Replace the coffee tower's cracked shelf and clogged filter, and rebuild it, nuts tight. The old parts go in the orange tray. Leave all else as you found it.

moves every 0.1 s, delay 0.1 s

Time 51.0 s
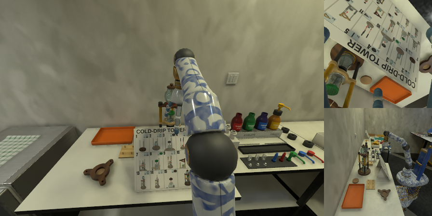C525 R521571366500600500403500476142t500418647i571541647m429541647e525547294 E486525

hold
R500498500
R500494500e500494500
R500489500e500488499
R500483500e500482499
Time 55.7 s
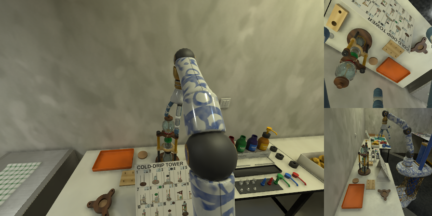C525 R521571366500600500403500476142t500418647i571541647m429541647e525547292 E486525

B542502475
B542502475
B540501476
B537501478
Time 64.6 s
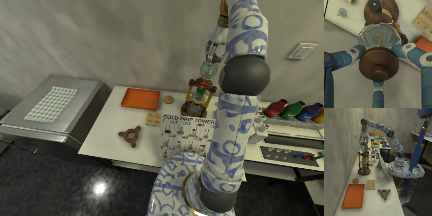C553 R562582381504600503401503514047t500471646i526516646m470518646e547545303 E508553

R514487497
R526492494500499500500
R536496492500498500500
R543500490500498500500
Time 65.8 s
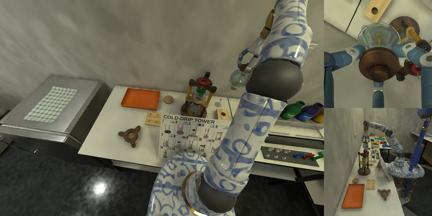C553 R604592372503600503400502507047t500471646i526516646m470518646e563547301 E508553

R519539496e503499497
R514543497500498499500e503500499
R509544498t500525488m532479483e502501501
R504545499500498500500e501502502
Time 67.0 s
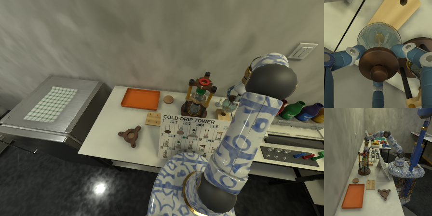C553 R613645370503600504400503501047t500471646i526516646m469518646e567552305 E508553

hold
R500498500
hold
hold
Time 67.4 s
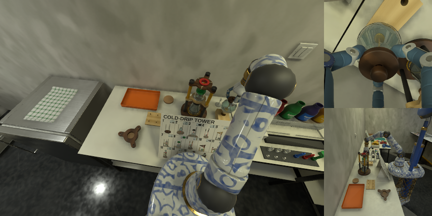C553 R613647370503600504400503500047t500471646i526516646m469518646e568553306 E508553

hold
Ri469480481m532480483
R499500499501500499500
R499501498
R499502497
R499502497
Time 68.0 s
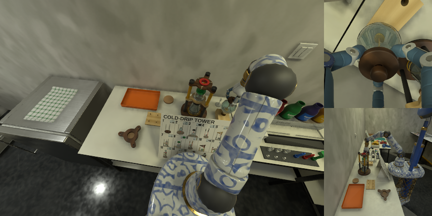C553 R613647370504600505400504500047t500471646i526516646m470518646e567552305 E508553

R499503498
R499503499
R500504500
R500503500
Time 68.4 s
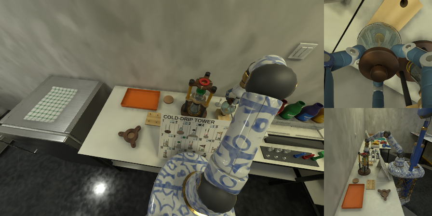C553 R612649369504600505400504500048t500471646i526515646m470518646e567552305 E508553

R500504500
R500504499
R500505499
R500505500
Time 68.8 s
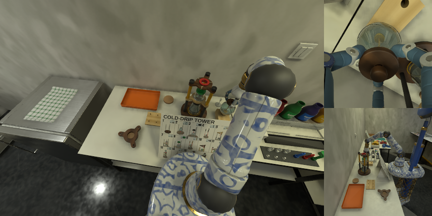C553 R612651369504600504400504500048t500471646i526515646m470518646e568553306 E508553

R500505500
R500504500
R500504500
R500504500
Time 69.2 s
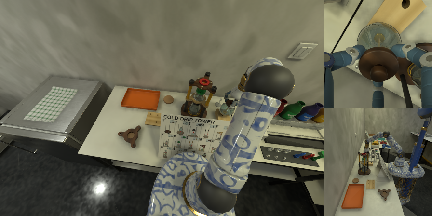C553 R612653369504600504400504500048t500471646i526515646m470518646e568553306 E508553

R500505500
R500505500
R500504500
R500504500
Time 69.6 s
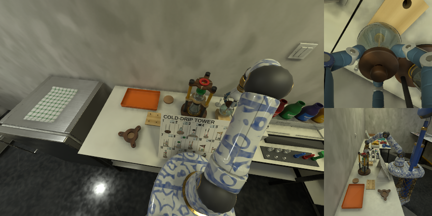C553 R612656369504600505400504500048t500471646i526515646m470518646e569554307 E508553

R500505499
R500505499
hold
R500499500
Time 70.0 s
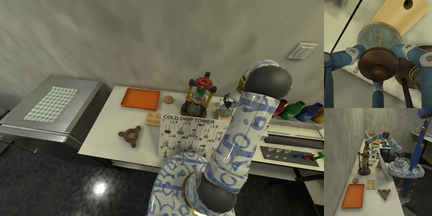C553 R612658369504600505400504500047t500470646i526515646m469518646e569555308 E508553

hold
R500499500
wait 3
Rt500517494i479486490m522486491
R499499500500499500500t500504499i495496499m506497499
Rt500499500i501500500m499500500
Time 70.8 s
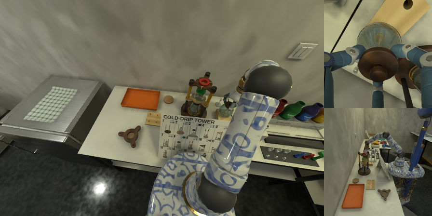C553 R612658369504600504400504500048t500470646i526515646m469518646e569555308 E508553

R500499500t500499500i501501500m499501500
Rt500499500i501501500m499501500
Rt500499500i501501500m499501500
Rt500492500i507504500m495503500
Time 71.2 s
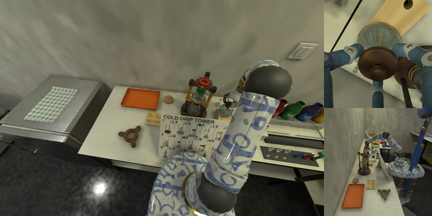C553 R612658369503600504400503499053t500467647i528516646m467519647e569555308 E508553

Rt500485500i511507500m488507500
Rt500486500i512507500
Rm494504500
Rt500497500m499500500
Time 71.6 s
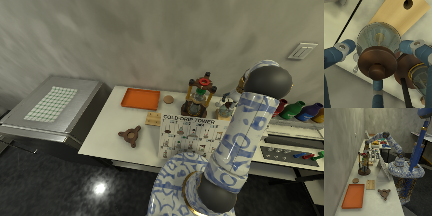C553 R612658369503600505400503499078t500453647i539523647m457525647e569555308 E508553

R500495500m502499500
R500489500
R500482499
R500477499
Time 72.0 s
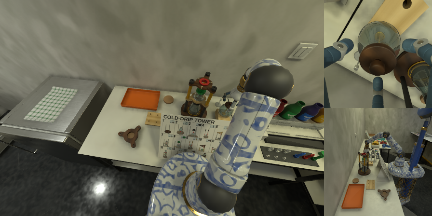C553 R612655369503600505400503499080t500452647i541524647m458524647e569554307 E508553

R500474500
R500473500t500502500i499499500m501499500
R498468500t500505500i496497500m504498500
R496461501t500505500
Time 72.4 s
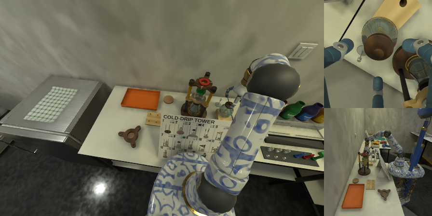C553 R612643369504600505400504499079t500453647i541524647m458524647e567551304 E508553

R490455502t500505500i496498500m504498500
R484451504t500506499i493496499m507496499
R476451506t500501500i499500500m501499500
R470454507499500500500m501499500
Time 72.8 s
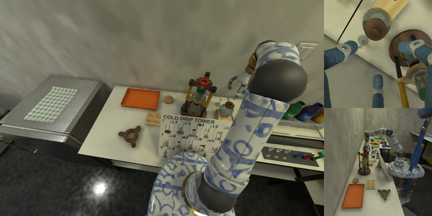C553 R608627370504600505400504499068t500458647i537521646m463522647e564546299 E508553

R463461509498500501500
R457466510i501500500
R454474511499500501500
R451479511498500502500
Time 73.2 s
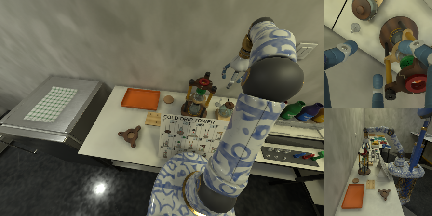C553 R591608374503600503400503500068t500458647i537521646m464521647e557543297 E508553

R449488513
R449496513
R456504511499500501500
R466511508
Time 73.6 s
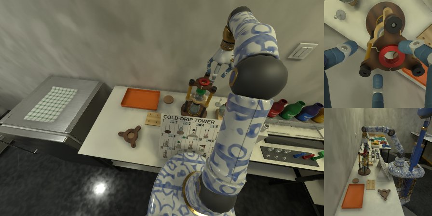C553 R572604379502600502400502500068t500458647i537521646m464521647e551543298 E508553

R479515506499499501500e491503505
R490514503e494502503
R496509501500500501500
hold
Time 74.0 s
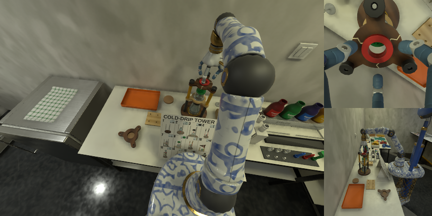C553 R562609382501600500400501499068t500458647i537521646m464521647e547544301 E508553

hold
R502505500
R503510500500500501500
R503513500
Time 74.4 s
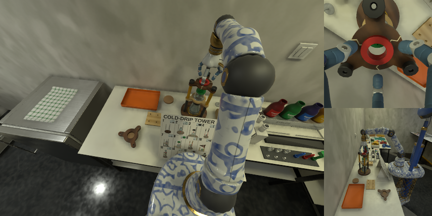C553 R562611382500600501400500499068t500458647i537521646m464521647e547544301 E508553

R501513500
R500508500
hold
R500500500
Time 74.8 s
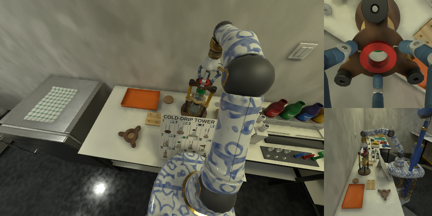C553 R562616382500600500400500499068t500458647i537521646m464521647e548545301 E508553

Rt500503500i498499500m503499500
Rt500505500i496498500m504498500
Rt500505500i496498500m504498500
Rt500505500i496498500m504497500
Rt500506500i496498500m504497500
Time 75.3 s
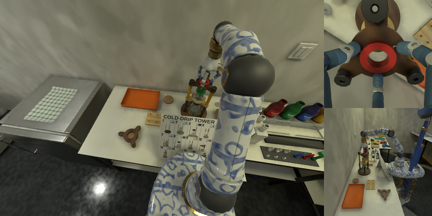C553 R562616382500600500400500499060t500462647i533519647m467519647e548545301 E508553

Rt500506500i496498500m504497500
Rt500506500i496498500m505498500
Rt500503499i497498499m504498499
Rt500509497i489493496m512493496
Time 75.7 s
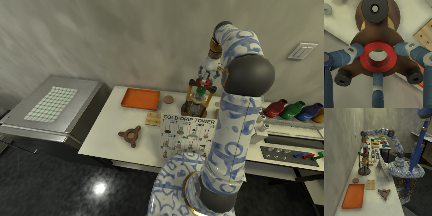C553 R562616382500600500400500499053t500467647i531518647m470517647e548545301 E508553

Rt500515494i481489492m519488492
Rt500517494i479488492m521487491
hold
hold
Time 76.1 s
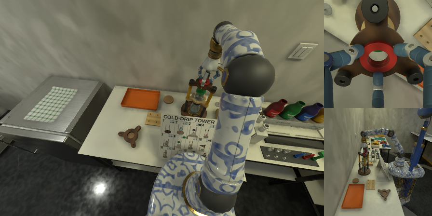C553 R562616382500600500400500499050t500469646i529517646m471517646e548545301 E508553

Rt500508497i490494497m511494496
Rt500500499i501500500m501500500
Rt500499500m499500500
Rt500499500i501501500m499501500
Rt500498500i501501500m498501500
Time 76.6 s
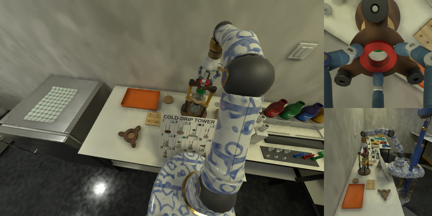C553 R562616382500600501400500499053t500467646i531518646m470518647e548545301 E508553

Rt500498500i502501500m498501500
Rt500492500i506504500m494503500
Ri506503500
Ri503502500
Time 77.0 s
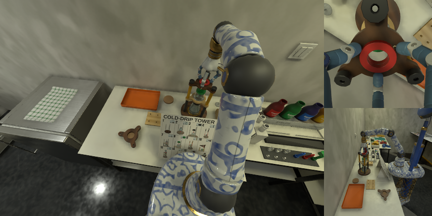C553 R562616382500600500400500499059t500464646i533519646m468519647e548545301 E508553

hold
hold
hold
hold
R500501500
hold
R500501500
R500500500i500500501
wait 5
Rt500505500i496497500m504498500
hold
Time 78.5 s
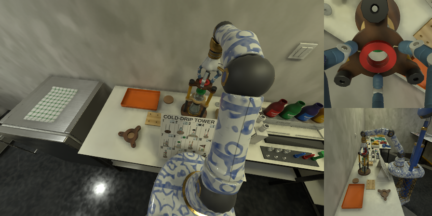C553 R562616382500600500400500499067t500458646i536521647m464521647e548545301 E508553

Rm504498500
Rt500505500i495497500m504497500
Rm504497500
Rt500505500i495497500m504497500
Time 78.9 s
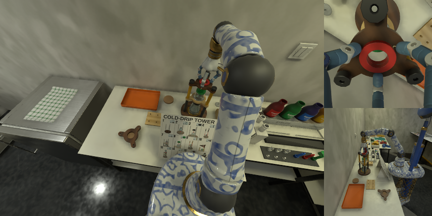C553 R562616382500600500400500499057t500465646i533519647m468518647e548545302 E508553

Rt500504500i495497500m505498500
Rt500499500m501500500
Rt500505499i492496498m508496498
Rt500512496i485491494m515491494
Rt500518494i479488491m522487491
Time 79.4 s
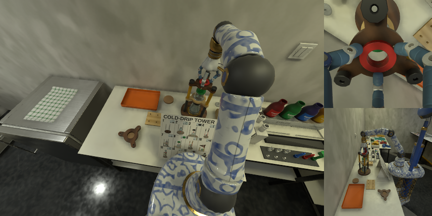C553 R562616382500600500400500499052t500467647i530517647m471517647e548545301 E508553

hold
hold
Rm519487491
hold
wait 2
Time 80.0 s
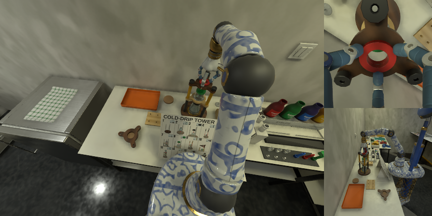C553 R562616382500600501400500499049t500468646i529517646m472516646e548545301 E508553

hold
R500501500
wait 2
R500495500
R500488500
R499481499500503500500
R495477496499507500500
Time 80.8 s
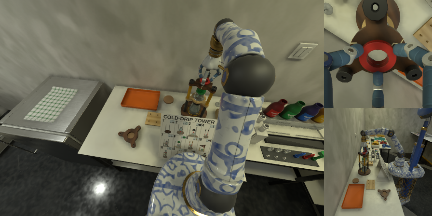C553 R562613382500600500400500500049t500468646i529517646m472516646e548544301 E508553

R486477493499511500500m518486492
R476480489500514500500
R464486483500518500500
R455492478500521500500
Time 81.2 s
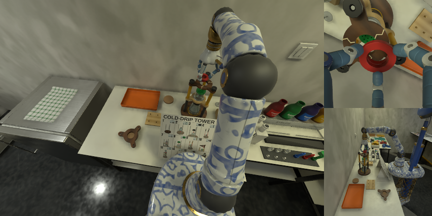C553 R555604378500600501402500517049t500467646i528517646m472516646e545542298 E508553

R451498477499523500500i482488493
R451503477499523501500
R451507477500523501500
R451510477500523500500
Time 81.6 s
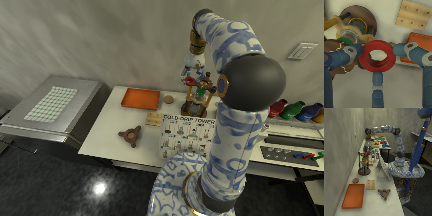C553 R534604369500600500413500548049t500467646i529517646m472516646e539537288 E508553

R451512478499523500500
R452514478499523501500
R453516478500523501500
R454518478500523501500
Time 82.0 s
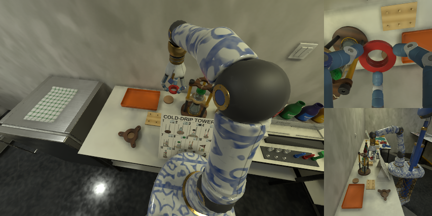C553 R514609359500600500433500575049t500467646i529517646m472516646e534535281 E508553

R454521479500523501500
R455523480499523501500
R456524479499524500500
R457526480500523500500
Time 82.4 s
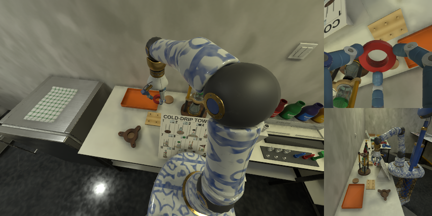C553 R494618350500600500462500593049t500467646i529517646m472516646e529535279 E508553

R457528481500523501500
R458530481500523501500
R460533482500522501500t500517494i483487493m518486492
R463535482500519501500e475509504
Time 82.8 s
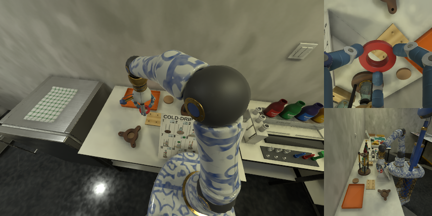C553 R476631342501600500495500600049t500467646i529516646m472516646e522537281 E508553

R465537483500512501500
R467540485
R470543487
R473545488
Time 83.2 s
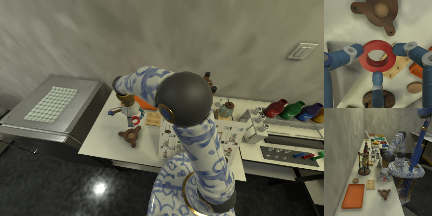C553 R463645336500600500509500600049t500467646i529516646m472516646e511542284 E508553

R477547489
R482549491
R487548494
R492543497
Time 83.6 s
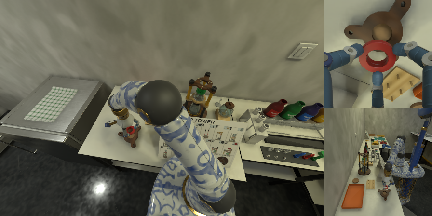C553 R453665332500600500509500600049t500467646i529516646m472516646e500550289 E508553

R497530499
R499519500
R500508500
R500502500
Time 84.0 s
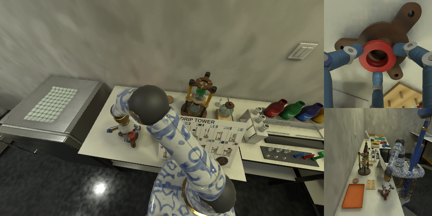C553 R451680331500600500509500600049t500467646i529516646m472516646e493558293 E508553

hold
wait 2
R500501502
R499502504m517485492
R499502505
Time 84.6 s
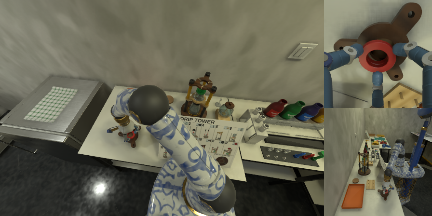C553 R451680331500600500509500600049t500467646i529516646m472516646e493558293 E508553

R499502505
R499503503
R499503501
R500503500
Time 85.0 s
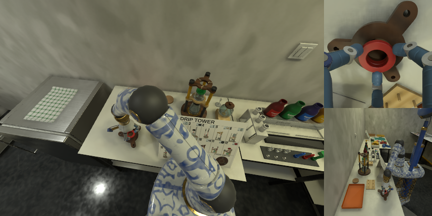C553 R450681333500600500509500600049t500467646i529516646m471515646e493560294 E508553

R500503500
R500504500
R500505500
R500505500
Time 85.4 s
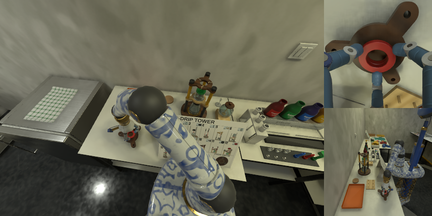C553 R450683333500600500509500600049t500467646i529516646m471515646e492560295 E508553

R500504500
R500503500
hold
R500500500
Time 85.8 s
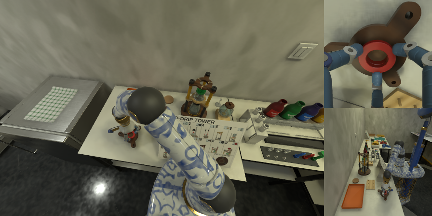C553 R450685333500600500509500600049t500467646i529516646m471515646e491561295 E508553

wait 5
Rt500516494i485489494m516487493
R500500500500499500500t500507498i493495498m507494498
Rt500499500i500500501m500500501
Ri501501500m499501500
